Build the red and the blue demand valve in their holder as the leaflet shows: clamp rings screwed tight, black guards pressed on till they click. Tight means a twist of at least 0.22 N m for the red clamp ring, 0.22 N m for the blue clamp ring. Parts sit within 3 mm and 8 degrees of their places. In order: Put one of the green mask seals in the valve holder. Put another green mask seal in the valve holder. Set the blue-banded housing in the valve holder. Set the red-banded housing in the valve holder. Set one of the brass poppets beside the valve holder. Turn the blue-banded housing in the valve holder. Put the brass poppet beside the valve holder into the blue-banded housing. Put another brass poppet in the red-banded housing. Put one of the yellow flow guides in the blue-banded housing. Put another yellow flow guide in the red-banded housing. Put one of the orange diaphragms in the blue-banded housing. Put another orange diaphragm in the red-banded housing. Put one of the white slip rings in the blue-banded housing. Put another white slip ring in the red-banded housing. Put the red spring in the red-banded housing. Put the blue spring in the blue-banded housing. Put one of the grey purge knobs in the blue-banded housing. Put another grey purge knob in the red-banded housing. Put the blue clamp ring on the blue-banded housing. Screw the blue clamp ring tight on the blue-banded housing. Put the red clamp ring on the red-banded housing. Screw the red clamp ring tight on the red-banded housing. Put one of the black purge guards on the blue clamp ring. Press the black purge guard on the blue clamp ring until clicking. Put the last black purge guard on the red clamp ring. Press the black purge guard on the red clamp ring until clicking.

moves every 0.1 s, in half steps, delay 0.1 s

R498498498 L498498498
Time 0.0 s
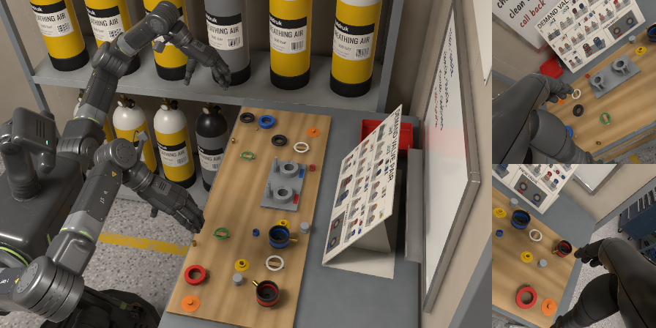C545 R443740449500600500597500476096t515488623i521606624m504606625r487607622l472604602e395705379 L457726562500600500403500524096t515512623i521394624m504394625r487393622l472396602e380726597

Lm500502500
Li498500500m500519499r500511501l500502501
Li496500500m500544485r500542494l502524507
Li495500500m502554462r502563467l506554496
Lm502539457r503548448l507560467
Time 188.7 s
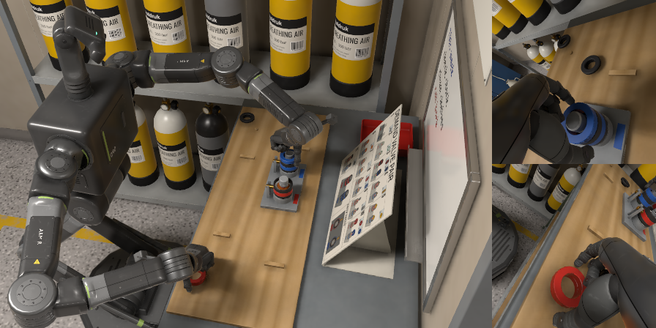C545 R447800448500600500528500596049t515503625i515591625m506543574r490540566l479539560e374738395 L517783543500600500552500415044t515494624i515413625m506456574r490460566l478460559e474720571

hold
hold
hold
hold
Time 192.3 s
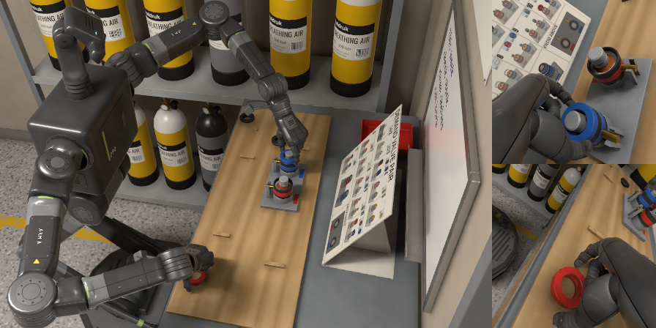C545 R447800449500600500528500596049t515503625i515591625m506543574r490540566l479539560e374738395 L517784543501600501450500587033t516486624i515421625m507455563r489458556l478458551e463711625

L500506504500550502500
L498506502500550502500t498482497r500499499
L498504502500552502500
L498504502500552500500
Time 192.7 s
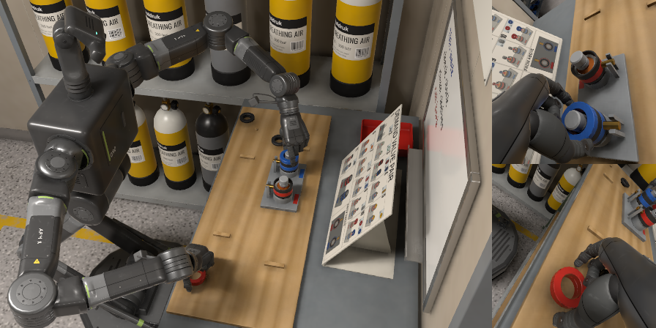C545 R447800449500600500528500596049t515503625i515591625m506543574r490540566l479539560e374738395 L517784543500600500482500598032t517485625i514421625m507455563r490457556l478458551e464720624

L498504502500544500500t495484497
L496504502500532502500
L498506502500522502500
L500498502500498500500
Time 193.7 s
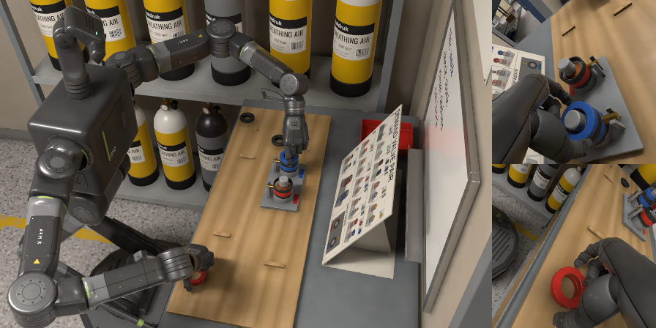C545 R447800449500600500528500596049t515503625i515591625m506543574r490540566l479539560e374738395 L517784543500600500505500600031t517484624i514421625m507455563r490457556l478458551e467725620

L498504502500514500500
L500506502500518500500
L498508502500516500500
L498508502500514500500
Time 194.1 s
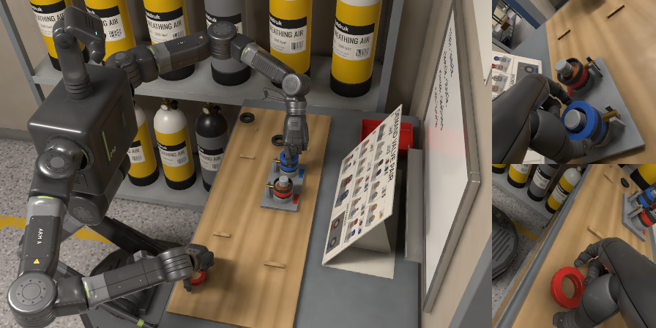C545 R447800449500600500528500596049t515503625i515591625m506543574r490540566l479539560e374738395 L517785543501600500513500599031t517484624i514421625m507455563r490457556l478458551e467726619

L498506502500512500500
hold
hold
L500498502500500500500
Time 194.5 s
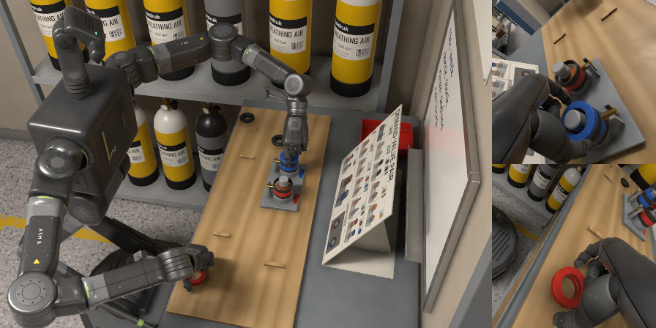C545 R447800449500600500528500596049t515503625i515591625m506543574r490540566l479539560e374738395 L517785543501600499518501598031t516484624i514421625m507455563r490457556l478458551e468726618

Lt493484497
hold
hold
L498498502500500500500
hold
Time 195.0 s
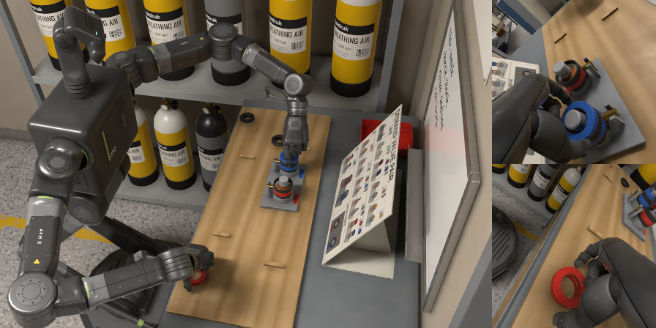C545 R447800449500600500528500596049t515503625i515591625m506543574r490540566l479539560e374738395 L517784543501600499517501599031t515484624i515421625m507455563r490457556l478458551e468726618

hold
hold
hold
L498498502500500500500
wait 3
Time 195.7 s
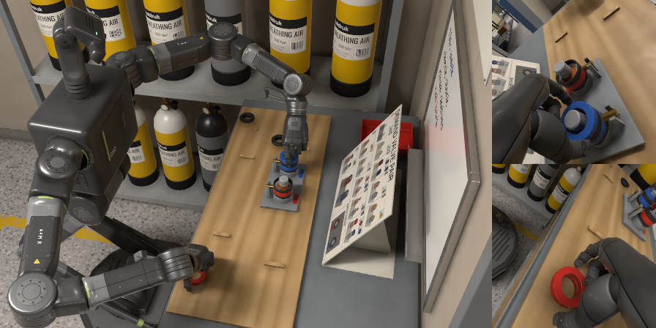C545 R447800449500600500528500596049t515503625i515591625m506543574r490540566l479539560e374738395 L517784543500600500515500599031t514484624i515421625m507455563r490457556l478458551e468726618

Rt501503500i500494500 Lt496491498i502511499
Rt501509500i500489500 Lt499498500i500502500
Rt500511500i500487500 Lt500501500i500499500
Rt500510500i500494500 Lt500501500i500499500
Rt500499500 Lt500502500i500498500
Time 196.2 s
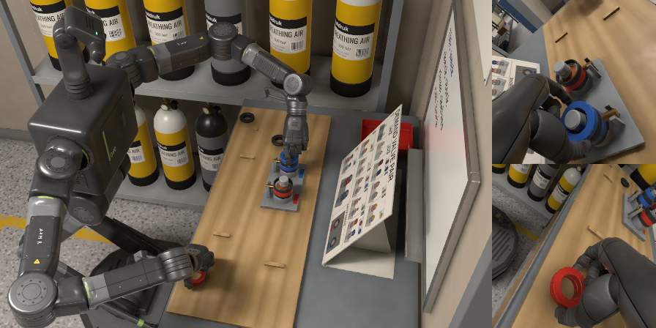C545 R447800449500600500528500596035t515512625i515579625m506543574r490540566l479539560e374738395 L517784543501600500515500599034t515486624i515419625m507455563r490457556l478458551e468726618

Rt500502500i500495500m500500499r500500499l500500499 Lt499502500i500498500
Rt500504499i500492499m500500497r500500497l500500497 Lt500508500i500493500m500501503r500502502l500501502
Rt501507499i501492499l501500497 Lt500509500i500493500m500502507r500501504l501502503
Rt501508499i501492499m500500497r500500497 Lm500502507r500503505l501502505
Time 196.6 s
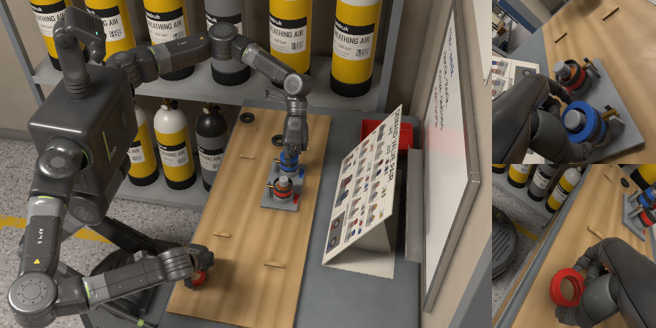C545 R447800449500600500528500596034t515512624i515577625m506543572r490540564l479539557e374738395 L517784543500600500516500599041t514491624i514414625m507456564r490459557l478459552e468726618

Rm500500497r500500497l501501498 Lm500500506r500501506l500500504
Rt500508500m500500497l500500498 Lm500499505l500500502
Rm500500497r500500497l500500498 Lr500499503l500500502
R498494502 Lr500500502
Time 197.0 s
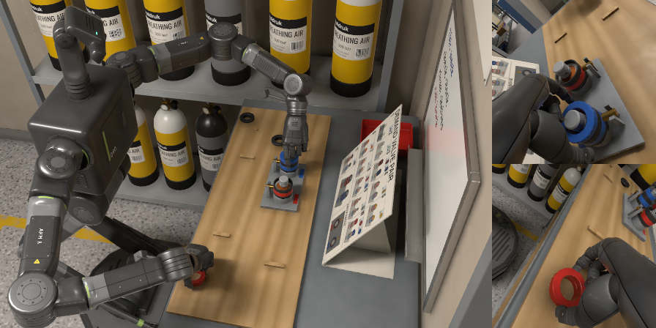C545 R447800449500600500528500596033t515512624i515577625m506543568r490540560l479539555e374738395 L517784543500600500516500599048t515496624i514411625m507456573r490460563l478460557e468726618

R498488502m500500497r500501498l500501498 L498494502500504500500r500500502l500500502
R498478502 L498484502500506500500
R498462500 L500464502l501500501
R498446500m500501499r499501499l500501499 L498444506
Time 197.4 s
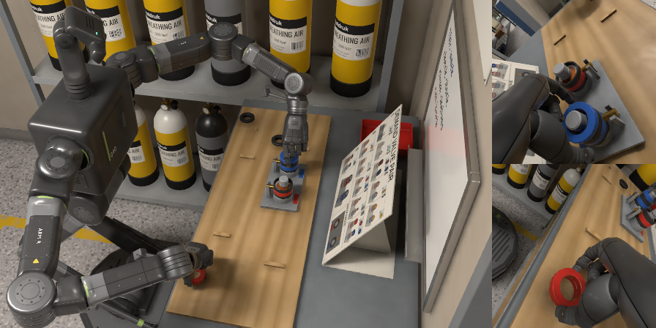C545 R447797449500600500528500596033t515512625i515577625m506543565r491541558l479540553e373737394 L517783543500600500518500598048t514496624i514411625m507456574r490460566l478460559e468726618

R500426502 L494428518l501501501
R500414502 L485426536e485466528
R498408502 L479436559e475470545
R498412502 L472454577502502500500e465482559
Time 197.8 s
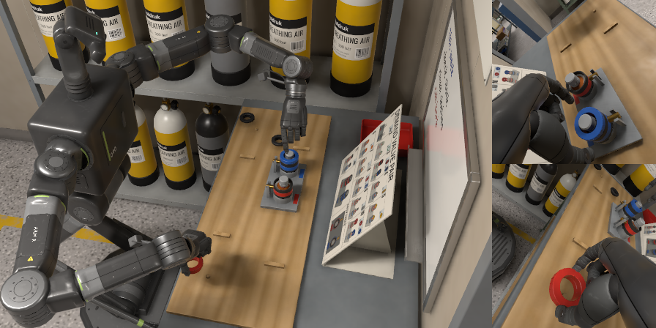C545 R447782448500600500528500596034t515512625i515577625m506544564r490541557l478541552e372734394 L515769547501600500519500598048t514496624i514411625m507456574r490460566l479461560e466721621

R498420502 L468472589e458492565
R500436502 L468486589e456500563
R500454502 L472498579500500502500e459504555
R498474502 L476510563
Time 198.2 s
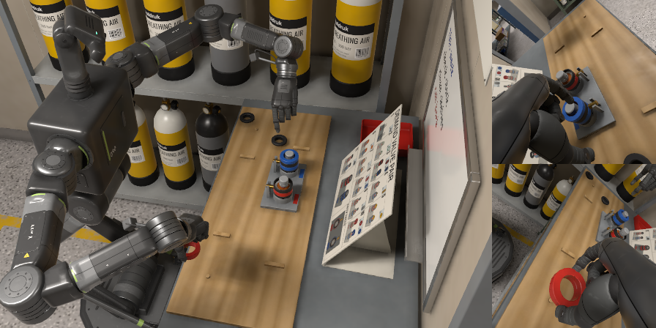C545 R447768449500600500528500596034t515512625i515577625m506544564r490541557l478541552e373731394 L509764564501600500519500598048t514496624i514411625m507456574r490460566l479461560e458718633

R498486500 L487514540
L494512520
L496508508
hold
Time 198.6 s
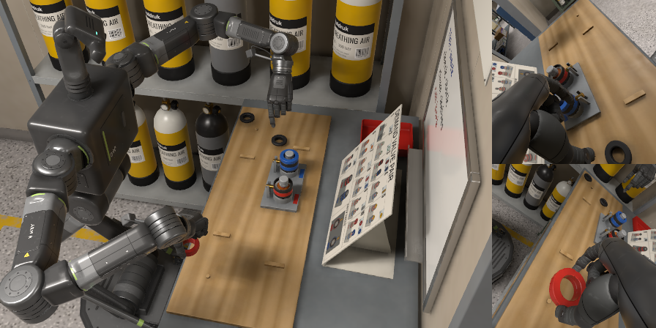C545 R447765449500600500528500596034t515512625i515577625m506544564r490541557l478541552e374731394 L507767572500600500519500598048t514496624i514411625m507456574r490460566l479461560e453720640

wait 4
L498498498
hold
hold
R498498500
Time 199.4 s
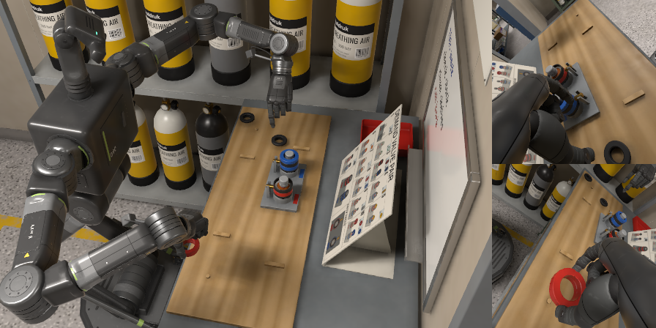C545 R447766449500600500528500596034t515512625i515577625m506544564r490541557l478541552e374731394 L507767572500600500519500598048t514496624i514411625m507456574r490460566l479461560e453720640

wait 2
L492496494500496500500
L486492486500492500500
L473488473500486500500
R498498500 L461484461500480500500
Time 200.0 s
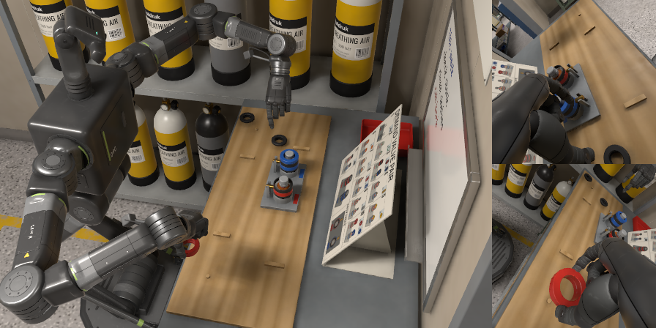C545 R447766449500600500528500596034t515512625i515577625m506544564r490541557l478541552e374731394 L505767570500600500516500599048t514496624i514411625m507456574r490460566l479461560e453720640

L445480443500472500500
L436474430500464500500e486478514
L428472422500460500500e488472508
L426470420498458500500e496464496
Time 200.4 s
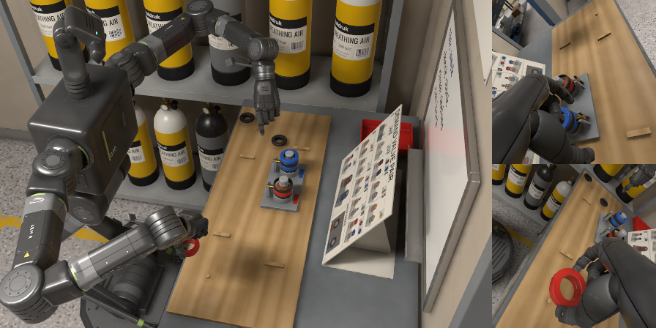C545 R447766449500600500528500596034t515512625i515577625m506544564r490541557l478541552e374731394 L494763558500600501495499600048t514496624i514411625m507456574r490460566l479461560e450718643

L424472420498460500500
L424472420498460500500
L424472420500458500500
L426472420500458500500
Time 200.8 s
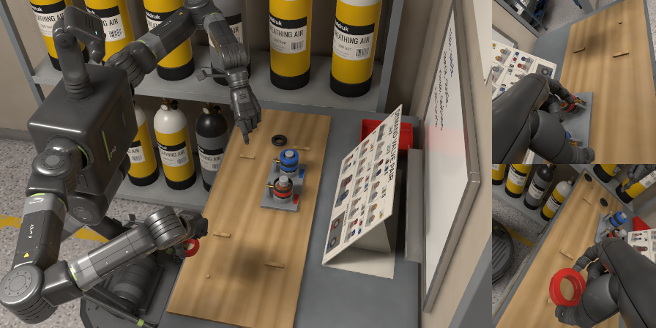C545 R447766449500600500528500596034t515512625i515577625m506544564r490541557l478541552e374730394 L479757541500600501468499595048t514496624i514411625m507456574r490460566l479461560e451710640

L434476428498462500500
L443480439498468502500e524442435
L461484459498476502500e515456450
R500498502 L473488473500484502500
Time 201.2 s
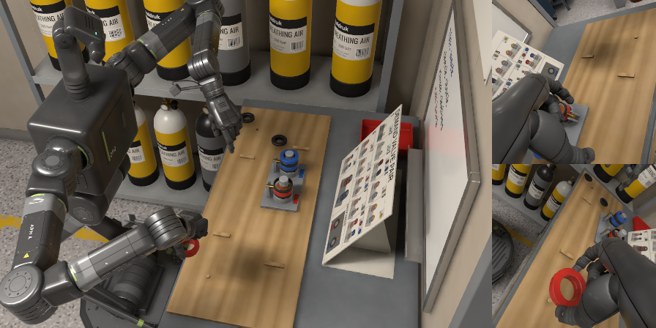C545 R447766448500600500528500596034t515512625i515577625m506544564r490541557l478541552e374731394 L467753527500600501446499584048t514496624i514411625m507456574r490460566l479461560e456699628

hold
L494498498500498500500
hold
hold
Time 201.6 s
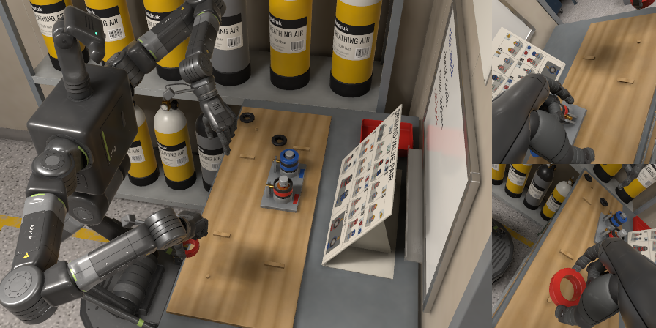C545 R447766448500600500528500596034t515512625i515577625m506544564r490541557l478541552e374731394 L465752525500600501442499581048t514496624i514411625m507456574r490460566l479461560e458695623

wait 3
L502498504
hold
hold
L498500502
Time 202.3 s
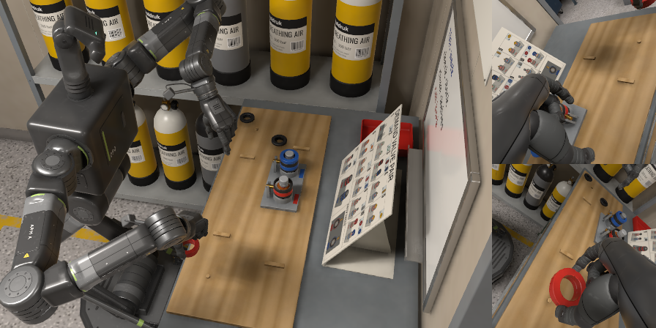C545 R447766448500600500528500596034t515512625i515577625m506544564r490541557l478541552e374731394 L465752525500600500442499581048t514496624i514411625m507456574r490460566l479461560e458695624

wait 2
Rt499508499r500501500 Le506514502
Le516538502
Le524560501
Le526570499
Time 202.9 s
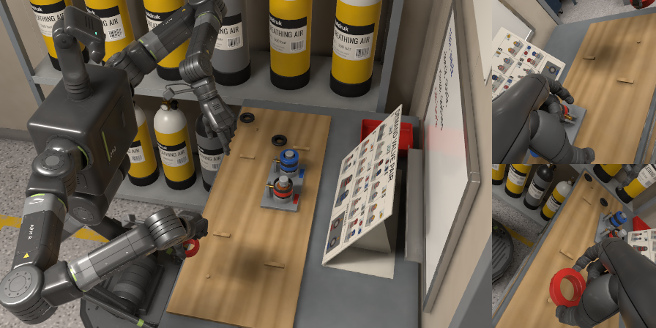C545 R447766448500600500528500596033t515512624i515577625m506544564r490542557l478541552e374731394 L465752525500600500442499581048t514496624i514411625m507456574r490460566l479461560e459698624

Le524568495
Le520566490
Le520568486
Le518570484
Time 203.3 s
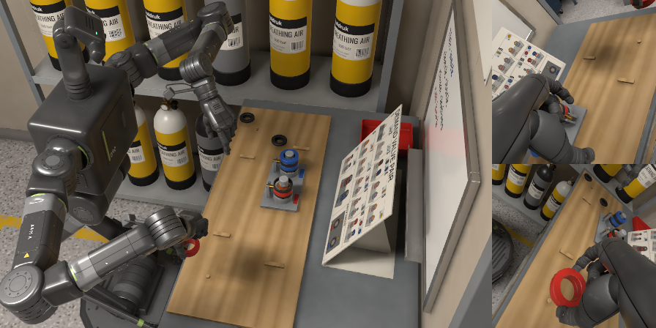C545 R447766448500600500528500596033t514512624i515577625m506544564r490542557l478541552e374730394 L465752525500600500442500581048t514496624i514411625m507456574r490460566l479461560e464712623

Le516570480
Le515572476
Le513572470
Le511574466
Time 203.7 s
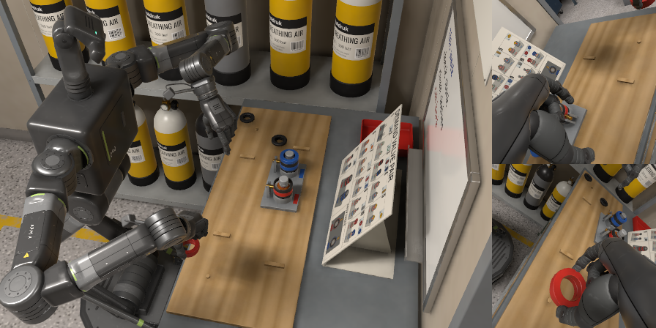C545 R447766448500600500528500596033t514512624i515577625m506544564r490542557l478541552e374731394 L465752525499600500442499581048t514496624i514411625m507456574r490460566l479461560e467726619

Le509570466
hold
Rt501507500
hold
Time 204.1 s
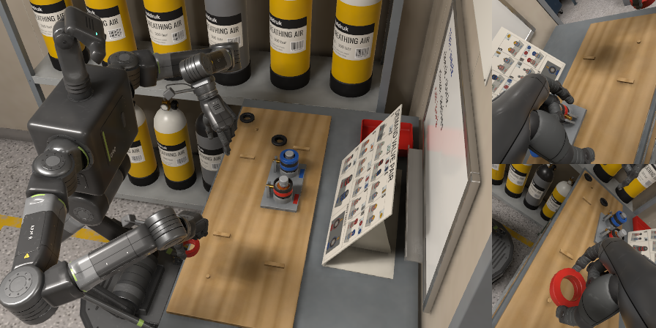C545 R447766448500600500528500596033t514512624i515577625m506544564r490542557l478541552e374731394 L465752525499600500442499581048t514496624i514411625m507456574r490460566l479461560e469739614

hold
B500502500
B500512500
B500526500
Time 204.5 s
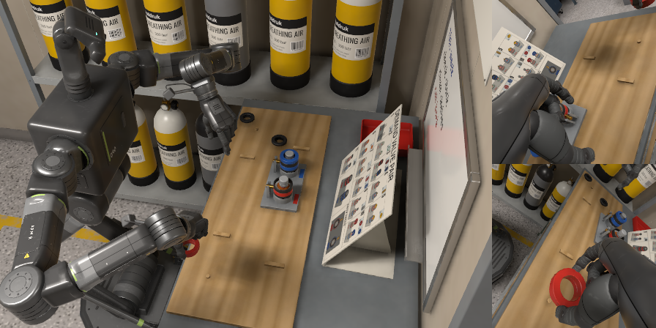C545 R447766449500600500528500596034t515512625i515577625m506544564r490542557l478541552e374731394 L465752525500600501442499581048t514496624i514411625m507456574r490460566l479461560e469739614

B501540500
B501550500
B501556500
B500556499
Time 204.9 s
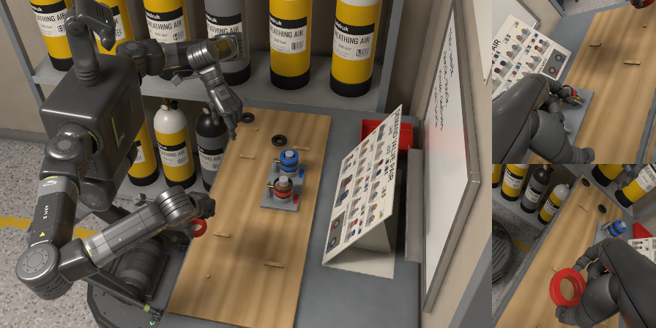C545 R452766467500600500528500596034t515512625i515577625m506544564r490542557l478541552e379731409 L470752544500600500442500581048t514496624i514411625m507456574r490460566l479461560e472739630

B501551499
B501541500
B500528500
B500513500
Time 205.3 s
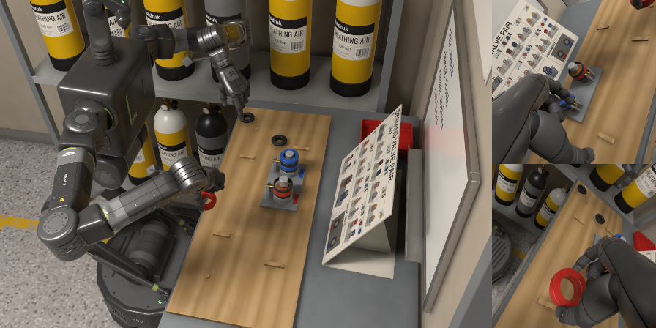C545 R457765487500600500528500596034t515512625i515577625m506544564r490542557l478541552e383731430 L475752564500600500442500581048t514496624i514411625m507456574r490460566l479461560e478738650

hold
hold
hold
Rt501508499
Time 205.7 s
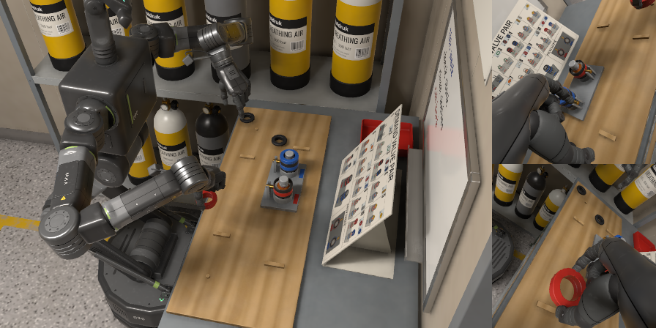C545 R457766487500600500529500596034t515512625i515577625m506544564r490542557l478541552e383731434 L475752564500600501442499581048t514496624i514411625m507456574r490460566l479461560e479738653

hold
hold
hold
hold
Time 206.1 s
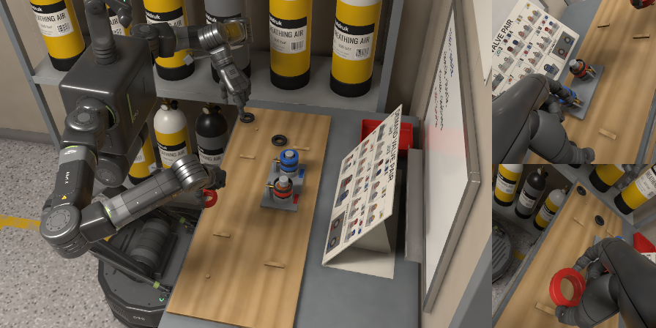C545 R457766488500600500528500596034t515512624i515577625m506544564r490542557l478541552e384731434 L475752565500600500442499581048t514496624i514411625m507456574r490460566l479461560e479739653

hold
hold
R504492506 L502498504500496500500t501498500i501501500
R514488510500498500500 L504500506500492500500
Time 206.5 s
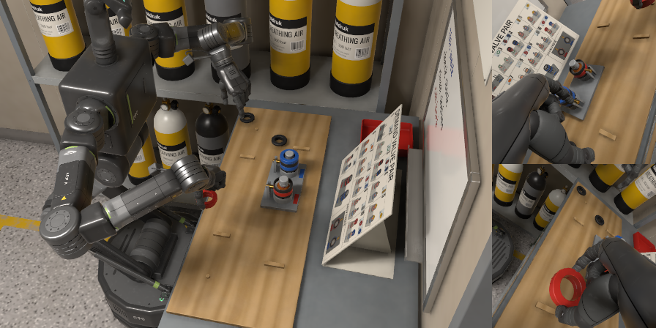C545 R457766488500600500528500596034t515512624i515577625m506544564r490542557l478541552e384731434 L475752565500600500442499581048t514496624i515411625m507456574r490460566l479461560e479739653

R532484519500496500500 L506500508500486500500
R549486527500494500500 L510502512500478500500
R571488538498492500500 L518504516500470500500
R587490546498490500500 L521506521500462500500
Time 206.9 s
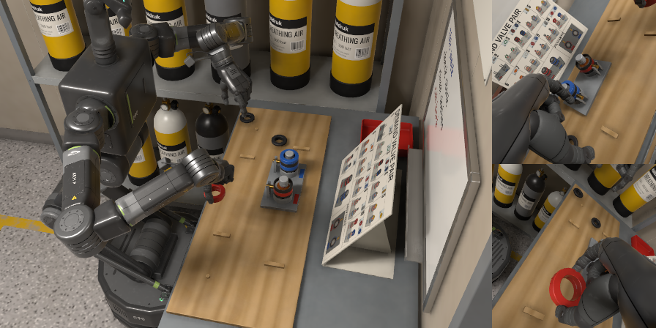C545 R464763492500600500525500597034t515512624i515577625m506544564r490542557l478541552e392732435 L477753566500600501432499574046t515495624i515412625m507456574r490460566l479461560e479738653

R597494554500490500500 L521506523500460500500
R599500554500490498500e609502547 L521506523500460500500e500482504
R599504554500490498500e605498553 L520504520500460498500e500468508
R597508552498490498500 L519504522500460498500e500462510
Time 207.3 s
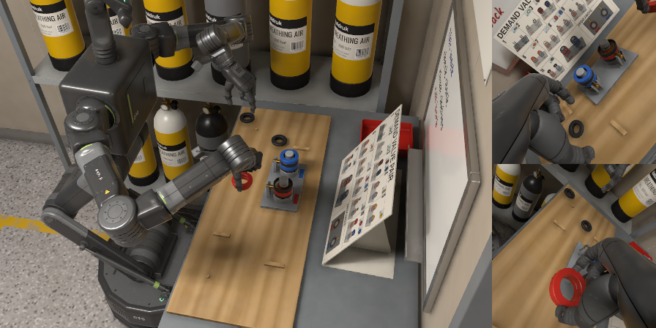C545 R484763502499600500518500598033t515512624i515577625m506544564r490542557l478541552e414733442 L482754570499600500415499553046t515495624i515412625m507456574r490460566l479461560e479737654

R597514552498490498500 L517506522500460500500e500464510
R595522550500490498500 L517508522500462500500e500466508
R583528544500490498500 L517508522500464500500e498464508
R563534534500492498500 L515508524500464500500e498468508
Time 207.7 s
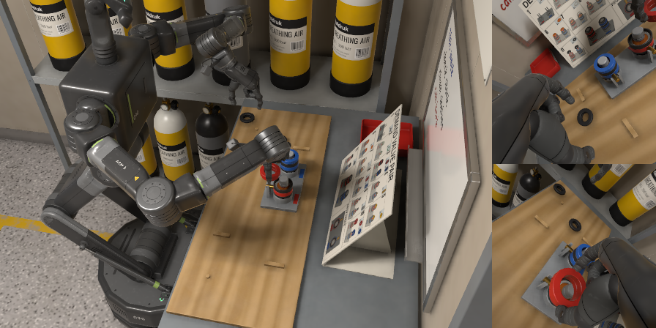C545 R503767512499600500511500599033t515512624i515577625m506544564r490542557l478541552e433733456 L485756574499600500404499528046t515495624i515412625m507456574r490460566l479461560e479729655

R537532521498494498500 L515506524500464498500e496464504
R518528510 L511508524500466498500e496468504
R504514502500498498500 L511508524500468500500e494468506
L509512524502468500500e498476504
